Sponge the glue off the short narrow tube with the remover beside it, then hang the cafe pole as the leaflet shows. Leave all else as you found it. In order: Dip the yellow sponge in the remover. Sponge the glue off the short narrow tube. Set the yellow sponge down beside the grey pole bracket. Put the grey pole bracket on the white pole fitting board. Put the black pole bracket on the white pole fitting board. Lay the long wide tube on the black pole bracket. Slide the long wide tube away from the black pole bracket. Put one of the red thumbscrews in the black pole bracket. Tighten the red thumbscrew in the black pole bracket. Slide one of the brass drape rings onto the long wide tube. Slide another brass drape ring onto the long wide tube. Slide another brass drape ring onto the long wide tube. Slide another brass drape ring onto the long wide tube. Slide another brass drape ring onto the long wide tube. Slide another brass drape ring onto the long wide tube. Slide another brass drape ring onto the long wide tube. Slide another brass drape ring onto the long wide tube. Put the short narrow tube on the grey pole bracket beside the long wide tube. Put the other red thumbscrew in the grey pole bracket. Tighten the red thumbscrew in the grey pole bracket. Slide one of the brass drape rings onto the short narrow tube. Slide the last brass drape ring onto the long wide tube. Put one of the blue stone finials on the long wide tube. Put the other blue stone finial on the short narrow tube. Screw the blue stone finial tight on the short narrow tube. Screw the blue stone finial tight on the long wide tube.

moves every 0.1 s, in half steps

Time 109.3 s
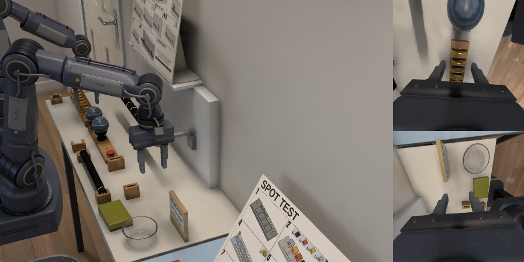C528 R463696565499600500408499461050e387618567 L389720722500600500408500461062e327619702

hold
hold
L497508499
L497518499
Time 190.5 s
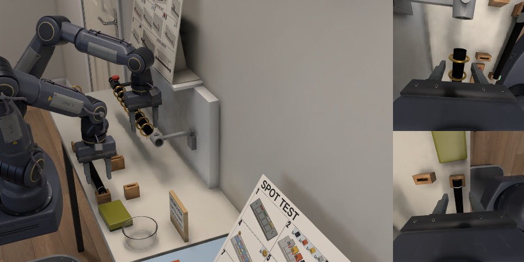C528 R419723595500600500408500461050e375621547 L451705641500600500408500461062e380632673

hold
hold
hold
R498508501
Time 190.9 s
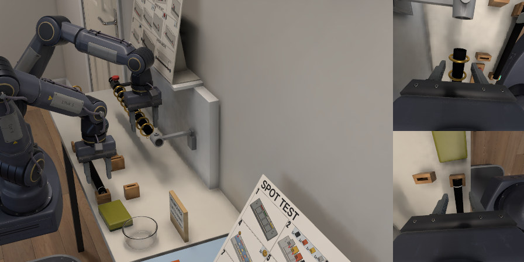C528 R419723596500600500408500461050e375621548 L451705641500600500408500461062e380632673

R500520500
R499532498
R499540498
R499536498
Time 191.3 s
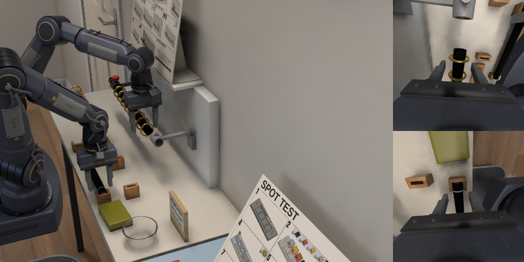C528 R419731595499600500408499461050e378619555 L451705641500600500408500461062e380632673

R500524500
R498510501501500497500
hold
hold
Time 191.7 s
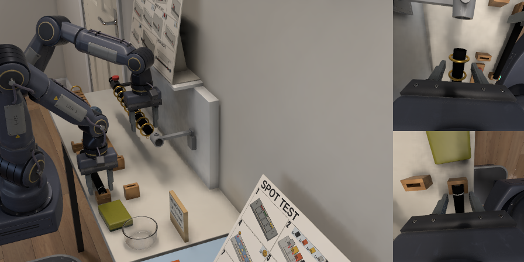C528 R419733595500600500408500461050e380618558 L451705641500600500408500461062e380632673

R498498501500500500460 L498498501500500500460
R498498501500500500460 L498498501500500500460
R498498501500500500460 L498500501500500500460
L498500501499500498461
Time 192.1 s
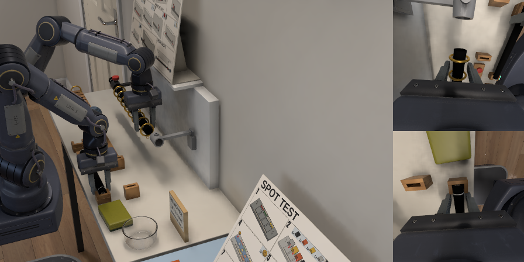C528 R419733595500600500408500461027e380618558 L451705641500600500408500461035e380632673

R498500501500500500465
hold
hold
hold
